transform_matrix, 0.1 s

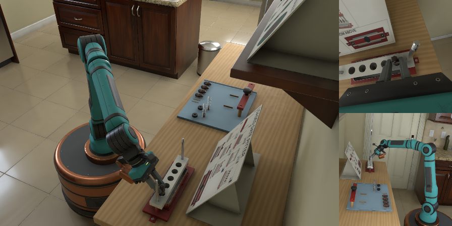R 805 -287 96, 59 18 -79, 29 -96 0, 21. Base. Camera 1278 -783 948, -52 60 -61, 75 66 1
matrix: 0.755 0.288 0.590 0.805 0.226 -0.958 0.180 -0.287 0.616 -0.003 -0.787 0.096; gripper: 0.021
base: 0.000 0.000 0.000

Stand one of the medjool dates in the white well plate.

matrix: 0.755 0.288 0.589 0.805 0.225 -0.958 0.179 -0.287 0.616 -0.003 -0.788 0.087; gripper: 0.018
